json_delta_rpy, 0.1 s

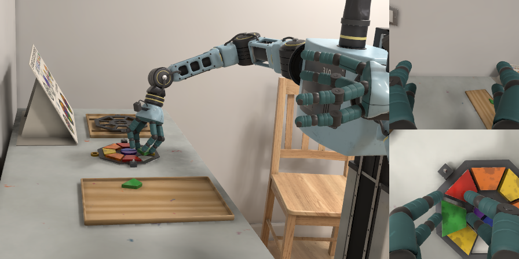R 462 -430 44, 26 26 -93, 70 -71 0, 27, tips 19 -22 130, 19 21 130, -19 25 131, -19 -26 131. L 371 424 427, 89 -46 -7, -41 -85 34, 112, tips 19 66 131, 19 -66 131, -19 -66 131, -19 66 131. Base. Camera 748 1158 585, -26 -92 -28, -97 25 7

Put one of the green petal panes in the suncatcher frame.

{"right": {"position": {"x": 0.9, "y": 0.1, "z": -3.8}, "rotation": {"roll": 0.0, "pitch": 0.0, "yaw": 0.5}, "grip": 0.25}}
